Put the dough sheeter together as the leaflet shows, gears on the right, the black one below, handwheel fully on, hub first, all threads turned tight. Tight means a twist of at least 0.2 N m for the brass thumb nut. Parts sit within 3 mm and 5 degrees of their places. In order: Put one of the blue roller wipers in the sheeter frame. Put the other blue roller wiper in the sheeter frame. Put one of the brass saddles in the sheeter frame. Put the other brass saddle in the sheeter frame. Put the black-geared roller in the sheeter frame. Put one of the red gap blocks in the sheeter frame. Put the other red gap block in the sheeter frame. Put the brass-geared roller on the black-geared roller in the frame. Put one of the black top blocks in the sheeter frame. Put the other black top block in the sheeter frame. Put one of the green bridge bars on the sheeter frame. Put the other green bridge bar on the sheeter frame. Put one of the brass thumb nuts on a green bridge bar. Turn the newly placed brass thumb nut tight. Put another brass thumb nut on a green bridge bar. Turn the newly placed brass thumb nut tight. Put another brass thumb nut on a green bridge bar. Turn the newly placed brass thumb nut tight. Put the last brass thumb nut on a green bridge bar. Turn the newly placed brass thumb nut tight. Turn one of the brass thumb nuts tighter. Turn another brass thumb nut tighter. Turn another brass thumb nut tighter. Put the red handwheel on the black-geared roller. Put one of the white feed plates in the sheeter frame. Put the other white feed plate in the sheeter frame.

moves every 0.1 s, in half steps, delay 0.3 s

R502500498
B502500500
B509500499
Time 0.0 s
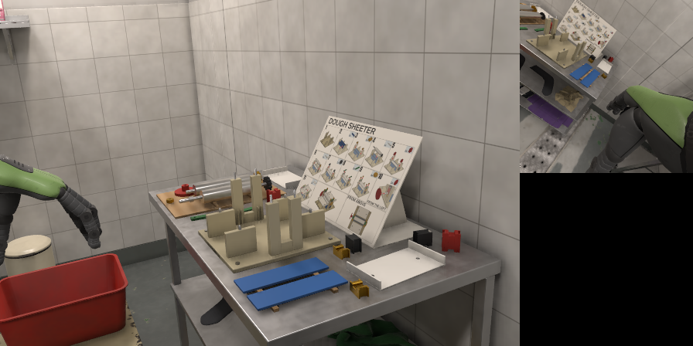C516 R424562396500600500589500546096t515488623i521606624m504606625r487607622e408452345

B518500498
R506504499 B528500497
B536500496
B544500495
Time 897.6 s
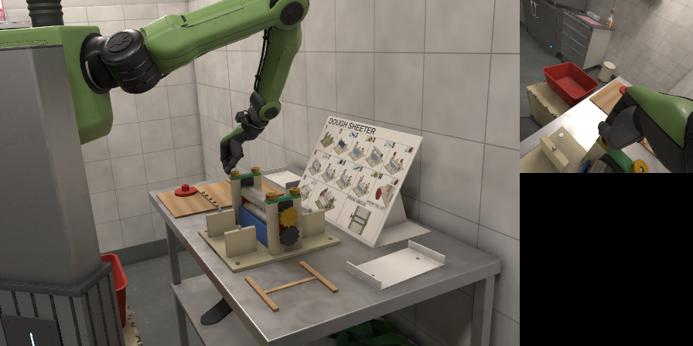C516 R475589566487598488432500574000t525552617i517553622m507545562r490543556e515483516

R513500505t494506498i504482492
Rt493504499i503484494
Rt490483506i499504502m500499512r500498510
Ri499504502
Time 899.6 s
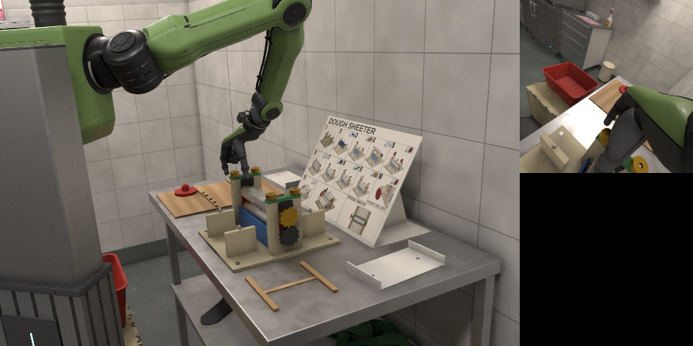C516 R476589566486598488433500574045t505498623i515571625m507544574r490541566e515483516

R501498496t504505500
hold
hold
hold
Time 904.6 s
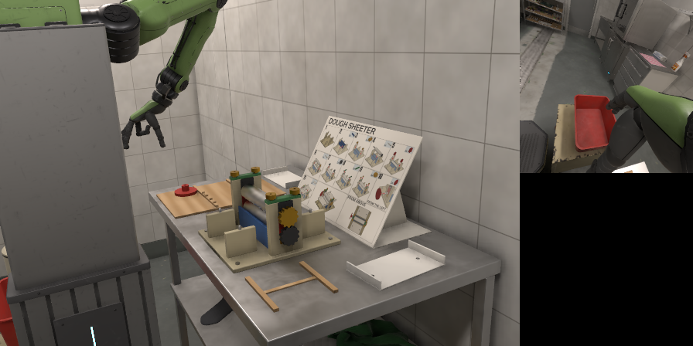C516 R407574604498598482401500512096t515488623i523606624m506606625r490541566e469468592

hold
hold
hold
hold
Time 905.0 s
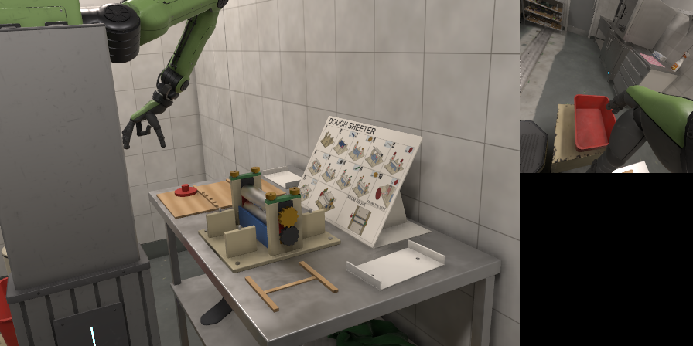C516 R407574604498598482401500513096t515488623i523606624m506606625r490541566e470468591

hold
R504496511498508500500t500506502i500498501m500496501
R508492529496518501500t500516501i500489501m500488500
R513488542494528501500t500516501i500489501m500488500
R517486552493534504500t501511500i500488500m500488500
R521484553493534504500t500511500i500489500m500488500
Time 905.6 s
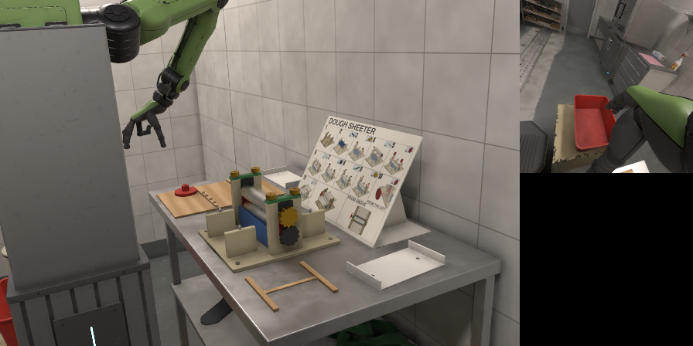C516 R408573606497598481401500517096t514491624i523604625m506604625r490541566e471468591

R521484553493534504500t500514500i500489500m500488500
R521484551493534504500i500489500m500488500
R523482550491536506500t500504500i500490500m500494500
R526482548491534508500t500502500i500495500m500495500
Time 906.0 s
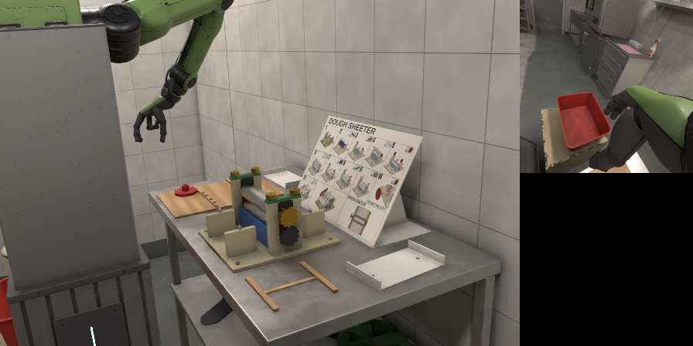C516 R411571616490597477407499538068t515507625i523589626m506589625r490541566e473469589

R528480547493534508500t500499500i501500500m500499500
R528480547491534508500t501508499i500497499m500495499r500500499
R528480545491534508500t500501500i500498500m500498500r500499500
R530478545492534510500t500508499i500494499m500496499r500500499
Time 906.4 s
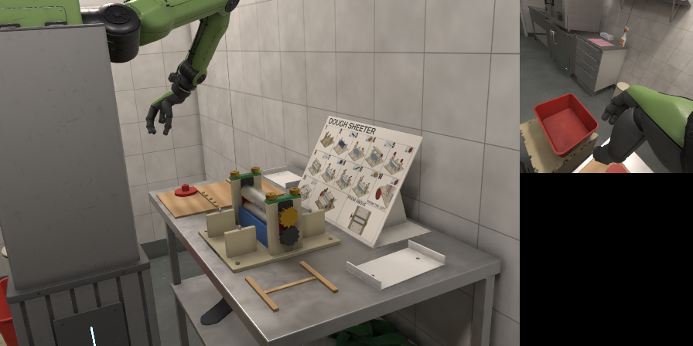C516 R416567628480595475420499561046t515517625i523577626m506578625r490541566e477471586

R532476542492532510500t500497500i500499500m500500501r500500501
R530480535492528510500i500501500
R526484527493524508500
R521486520495518507500
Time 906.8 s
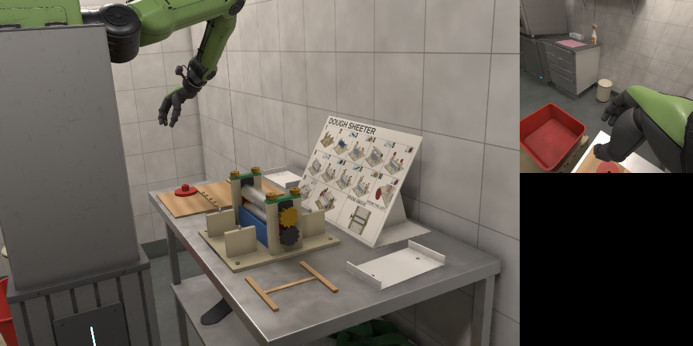C516 R422562640465590476441499581036t515523624i524573625m506574625r490540566e481473583

R513490514497512505500r500500499
R507494505500506502500
R502498500500502500500
R501498496
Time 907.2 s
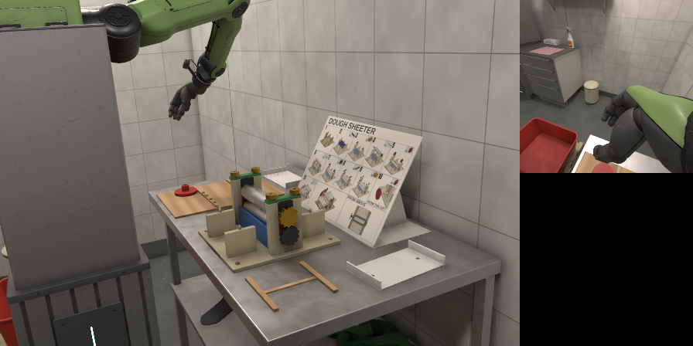C516 R427559647456587478455500590042t515518624i524575625m506575626r490540567e483474582

hold
hold
R499504496
R499514496e500514500
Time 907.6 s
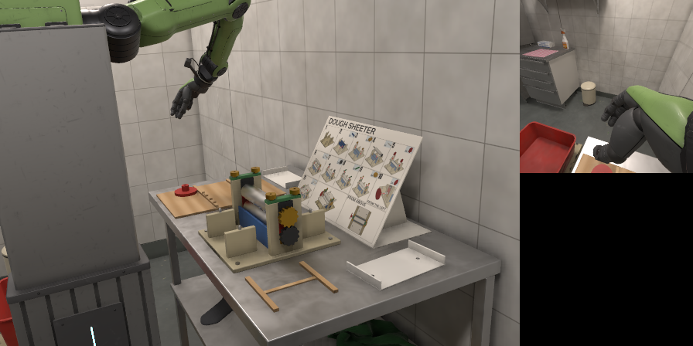C516 R428558647455587478457500590042t515518624i524575625m506575626r490540566e483474582

R501524496e500524500
R501532496e500534500
R501542496e500540500
R499550496e500546500
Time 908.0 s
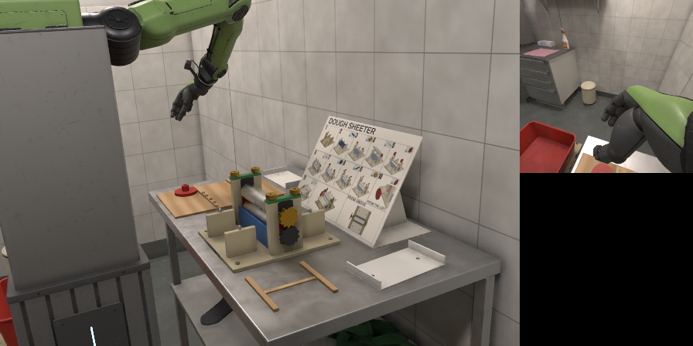C516 R427562647455587478457500590042t515518624i524575625m506575626r490540566e483477582

R500554498e500546500
R500550498e500546500
R500544498e500544500
R498544498e500544500
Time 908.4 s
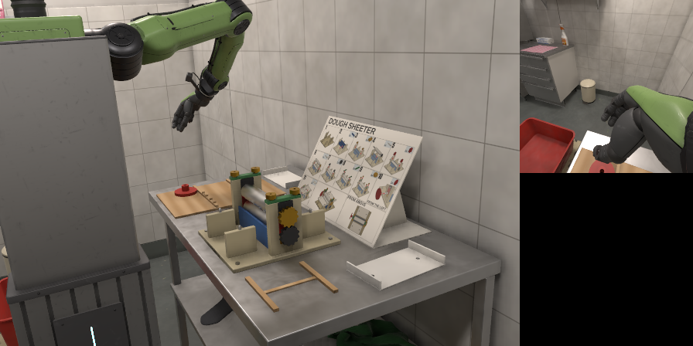C516 R428571647455587479457500590042t515518624i524575625m506575626r490540566e483485582

R498544500e500544500
R500544500e500544500
R500544500e500544500
R500542498e500544500
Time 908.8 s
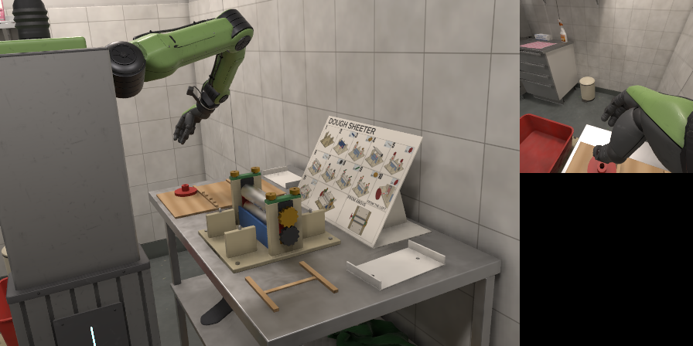C516 R428583647456587479458500591042t515518624i524575625m506575626r490540566e483497582

R498546498e500544500
R500544498e500544500
R500544500e500544500
R500544500e500544500
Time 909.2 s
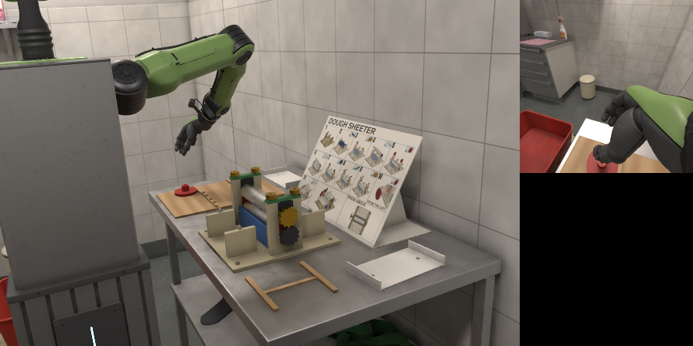C516 R428592647455587479458500591042t515518624i524575625m506575626r490540566e483507582

R498546498e500544500
R498546498e500544500
R500546500e500544500
R500540500e500544500
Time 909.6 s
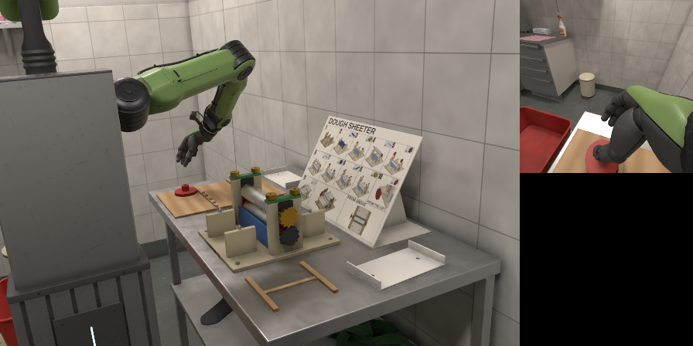C516 R428601647455587479458500591042t515518624i524575625m506575626r490540566e483515582

R500532500e500540500
R500520498e500528500
R499510496e500512500
hold
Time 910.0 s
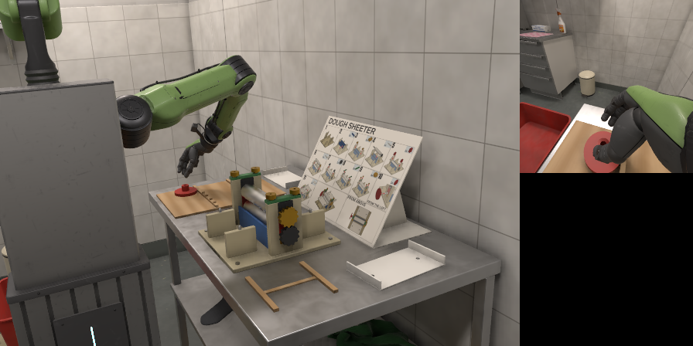C516 R428611647455587479457500590042t515518624i524575625m506575626r490540566e483525582

hold
hold
hold
R502504498
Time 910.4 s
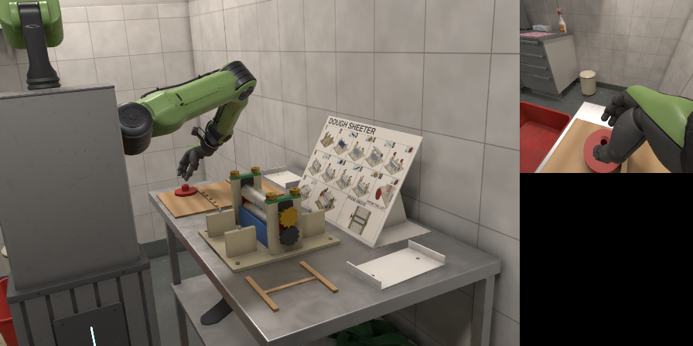C516 R427613647455587478457500590042t515518624i524575625m506575626r490540566e483529582

R502518498e500520500
R501534496e500536500
R500542498e500542500
R500538498e500540500
R500526498e500528500
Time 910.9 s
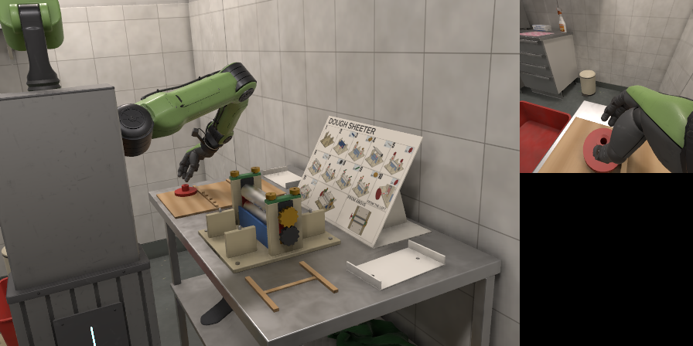C516 R428615647455587478457500590042t515518624i524575625m506575626r490540566e483530582

Re500510500
hold
hold
Rm499502500
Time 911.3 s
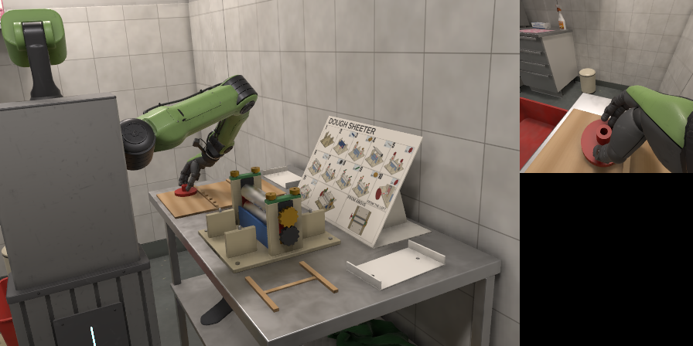C516 R427622648455587479457500590041t515518624i524575625m507574625r490540566e483539582

Rm499503501
Rt500506500i500495500m500495501
Rt500512500i500489500m500490501
Ri500489500m500489500
Rt500501500i500499500m499499500
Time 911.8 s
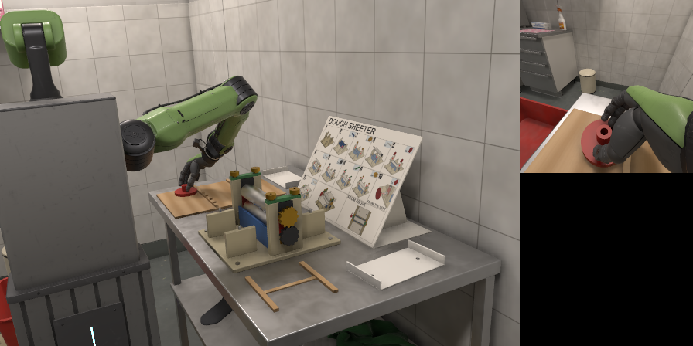C516 R427622647455587479457500590042t515518624i524575625m506574624r490540566e483539582

Rt500505498i500500499m499499499r500500499
Rt501512496i499497498m499496498r500500497
Rt502520494i499490497m499491497
Ri499492498r500500497
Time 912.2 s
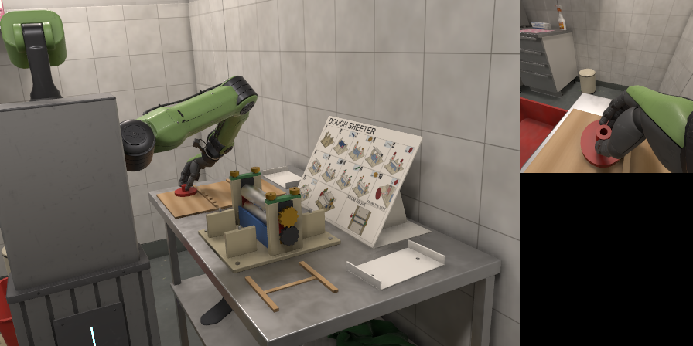C516 R427622647455587479457500590026t515526624i524567625m507567625r490540566e483539582

Rm500494499r500500497
Rt501516495i499494499
Rr500500497
hold
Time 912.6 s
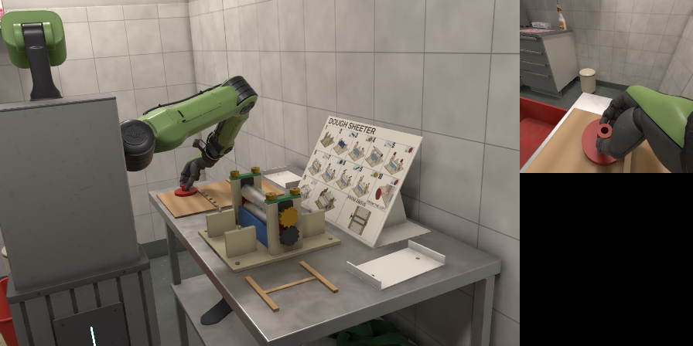C516 R427623647455587479457500590019t516530623i523563624m506564623r490540563e483539582

Rr500501497
R501500496
R501492496e502490500
R501478496r500501499e500478500
R501464496t500512497i500495499m499495499r500501499e500464500
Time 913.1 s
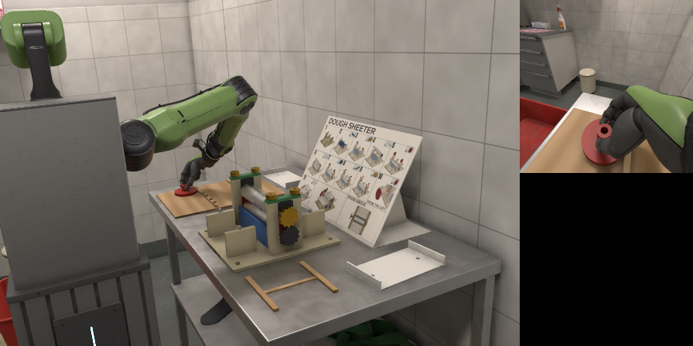C516 R427623647455587479457500590019t516530623i523563624m507564624r490541558e483539582

R501452496t501509498i500496499m499496499r500501499e500458500
R501442496t501510498i499495499m500494498r500501499e500454500
R501444496t502512497i499494498m500493497e500454500
R501448494t502514496i499493498m500492497e500456500
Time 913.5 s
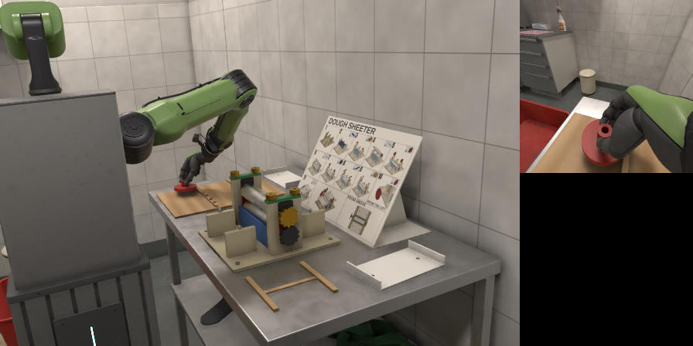C516 R427617647455587478457500590019t515531623i524564625m506565625r490542556e483534582

R501454494t502515495e500458500
R503454493e500458500
R503452493t502517495i499491498m499490497e500458500
R501450494e500456500
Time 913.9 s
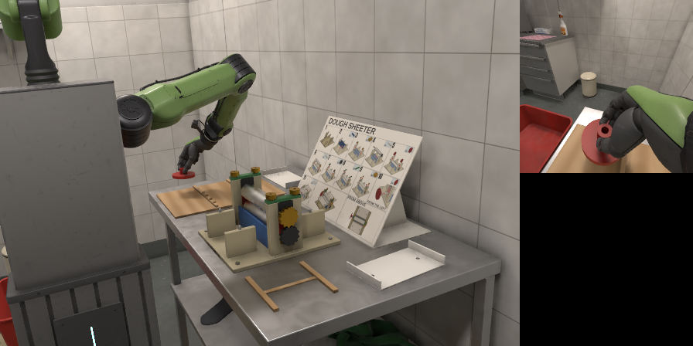C516 R427606648454586478456500590018t515531624i524564625m506564625r490543556e483524582

R501452494e500456500
R501452494e500458500
R501458494e502458500
R501470494e502466500
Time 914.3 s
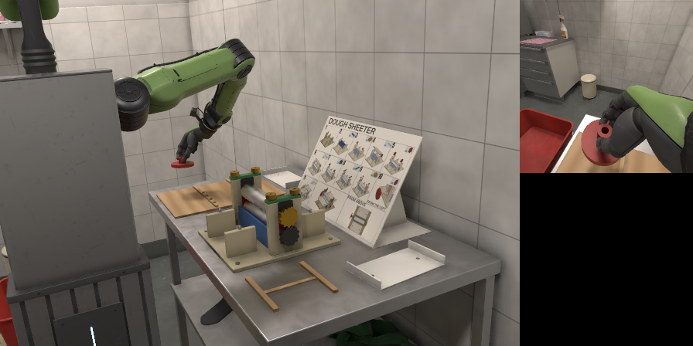C516 R427596648454586478456500590018t515531624i524563625m506564625r490543556e483514582

R501484494e502482500
hold
R502498498
hold
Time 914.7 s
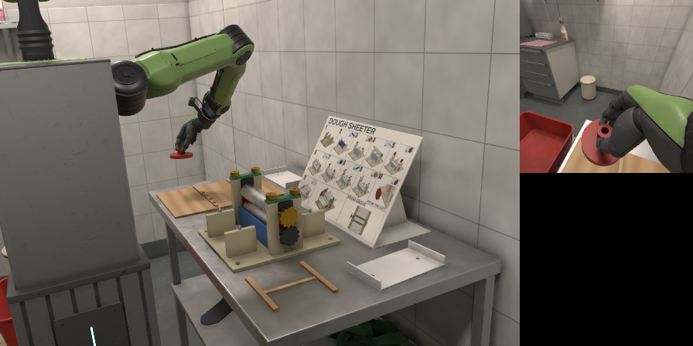C516 R427588647455587478457500590018t515531624i524563625m506564625r490543556e483504582

hold
R502502491508494498500
R505508487513486495500
R508512482517480494500
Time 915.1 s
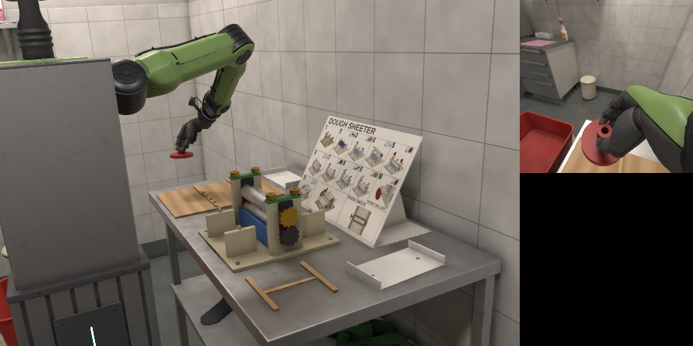C516 R428589647455587478457500590018t515531624i524563625m506564625r490543556e483504582

R510516479521476493500
R510518479523474493500
R510520478525474493500
R508520478525474493500
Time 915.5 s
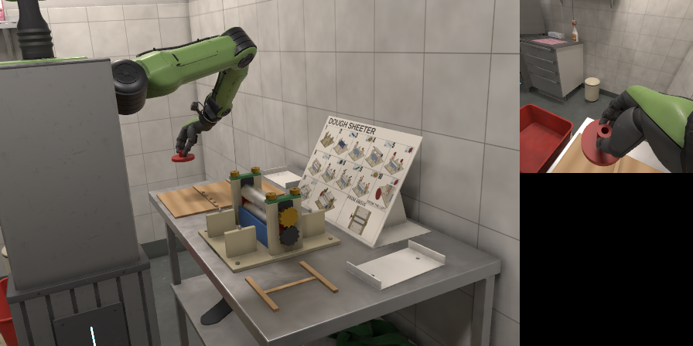C516 R429591645460590482447493584018t515531624i524563625m506564625r490543556e484506581

R508518480525474493500
R508518482525474493500
R508518482525474493500i498491497m500490496
R506518480525476495500
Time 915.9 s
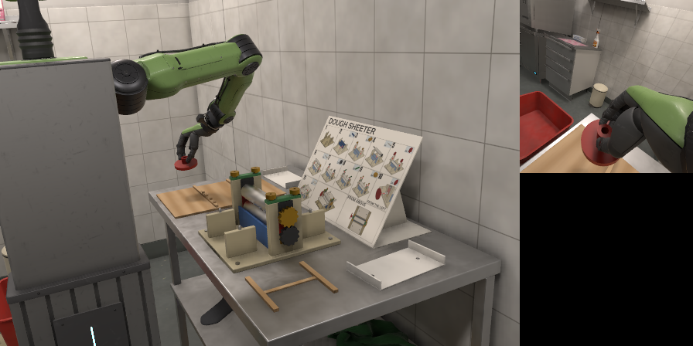C516 R431596642468594493430482569018t515531624i524563625m506564625r490543556e488511578

R506516482525476495500
R504516483527476494500
R504516483527478494500
R503516483527478494500
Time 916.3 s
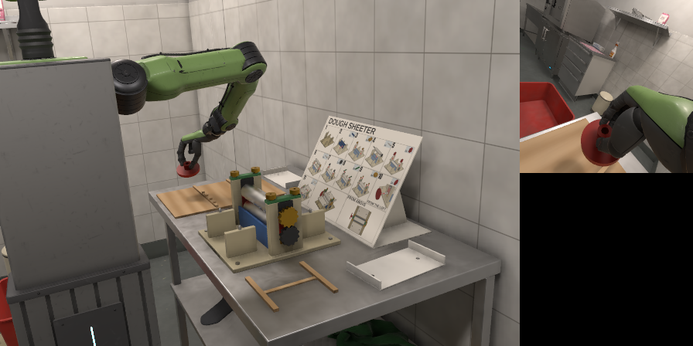C516 R433601639473596507416473548018t515530624i523563625m506563625r490543556e491517574

R503514485529478494500
R503514485529478494500
R501512485529478494500
R499512486529480494500
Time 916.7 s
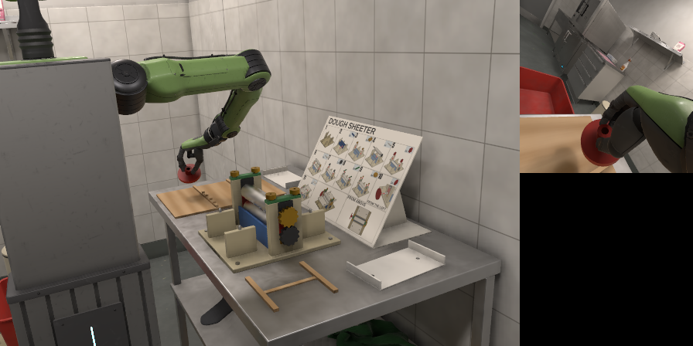C516 R434605637475594523409469526018t515530624i523563625m506563625r490543556e494522571

R499512486529480494500
R499510486529480494500
R499510486530480496500
R497508486530482496500
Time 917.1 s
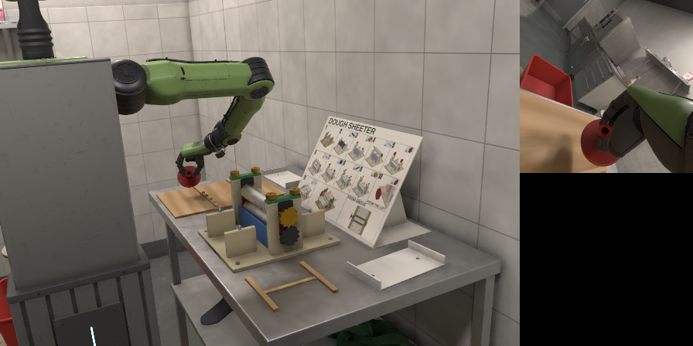C516 R434608635474589537405469507018t515530624i523563625m506563625r490543556e495526568

R498508488532482495500
R496508489531482493500
R495506487531484493500
R496506489532484495500
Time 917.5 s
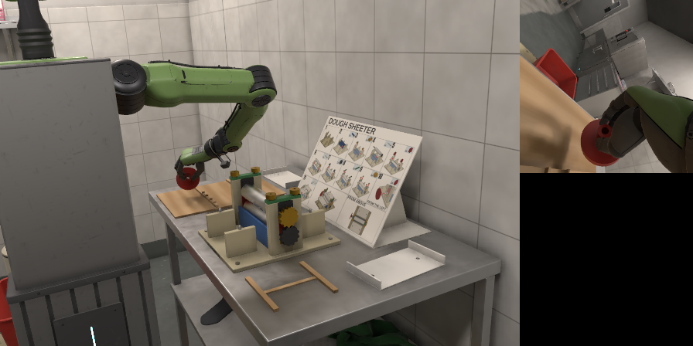C516 R433610633471580553404474487018t516530624i523563625m506563625r490543556e497531564

R496504489532484495500
R494504489534484495500
R491502488534486495500
R493500487530488496500
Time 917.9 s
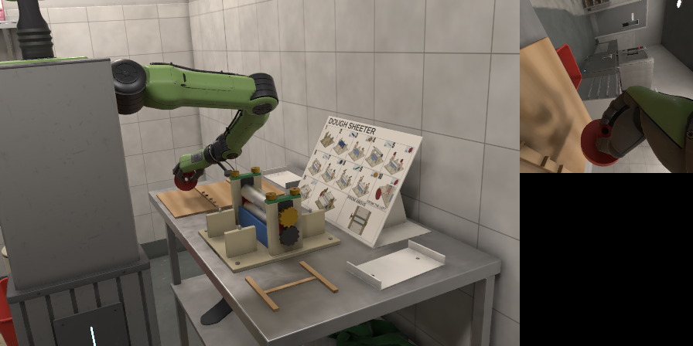C516 R432612632466565568407484467018t516530624i523563625m506563625r490543556e498537560

R496500489523490495500
R496500491518492496500
R497500495514496497500
hold
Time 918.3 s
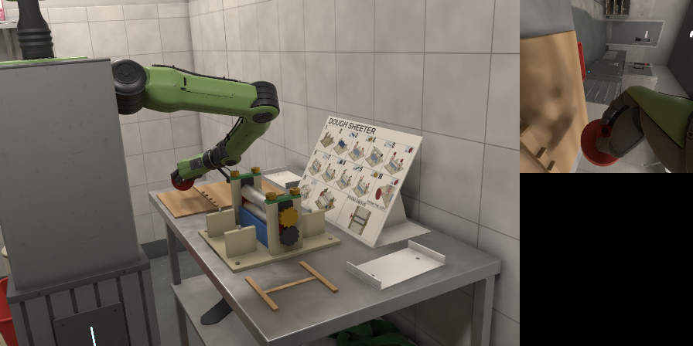C516 R430612630461550577410496457018t516530624i523563625m506563625r490543556e499541556

R499498496502498500500
hold
hold
R502500498503500503500
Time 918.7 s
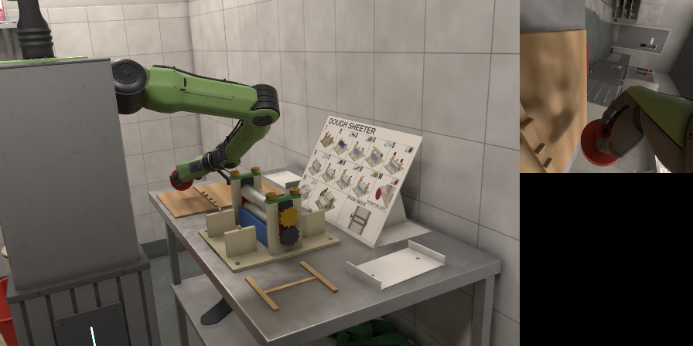C516 R429612630460545579411500454018t516530624i523563625m506563625r490543556e499542555

R502500498507500505500
hold
Rt500517495m500490495
hold
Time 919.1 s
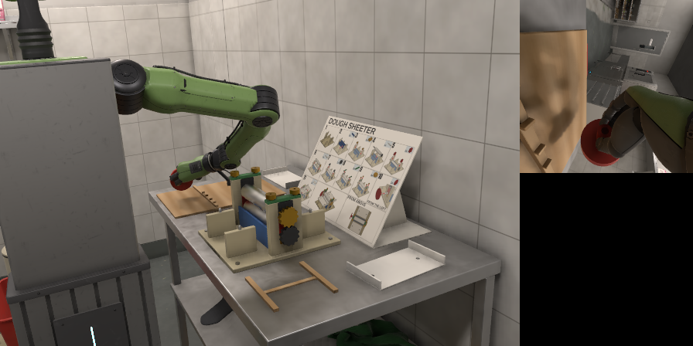C516 R429612630459544580411500454018t516530624i523563625m506563625r490543556e499543555

hold
R501502496
R501516496e500518498
R499530496e500532500
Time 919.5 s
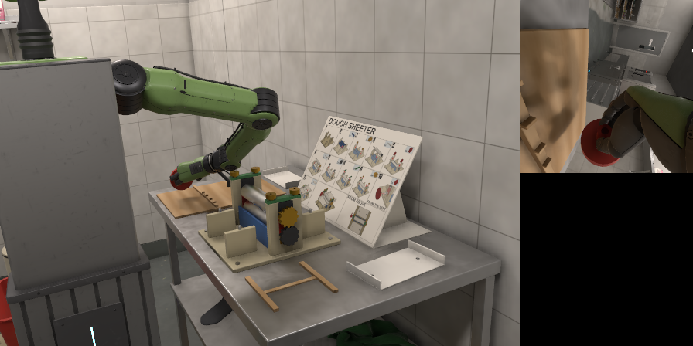C516 R429612630458542581411500454018t515530624i523562625m506563625r490543556e499544554

R500534498e500536500
R500526500e500528500
hold
R499500496
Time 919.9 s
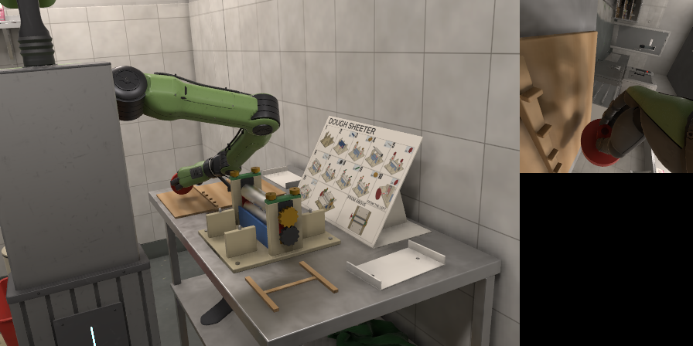C516 R430618630459542581411500454018t515530624i523562625m506563624r490543556e499550554

hold
Rt503518495i499493498
hold
Rt502514496i499495498m500493497
